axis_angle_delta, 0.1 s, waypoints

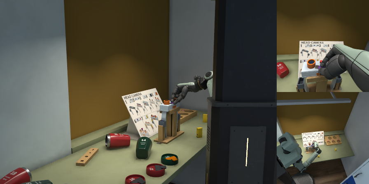R 474 216 1015, -16 58 -80, 81 54 23, 0, tips 19 44 148, 22 67 150, 8 52 79, -13 49 71. Base. Camera -1144 350 1327, 99 5 -16, 5 -100 -1

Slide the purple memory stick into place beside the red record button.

position: -0.4 -0.1 0.2; rotation: -0.68 0.72 0.14 0.5; thumb: 0.0 -0.1 0.1; index: 0.0 0.1 0.0; middle: 0.0 0.0 0.2; ring: 0.0 -0.1 0.1
base: 0.0 0.0 -0.1
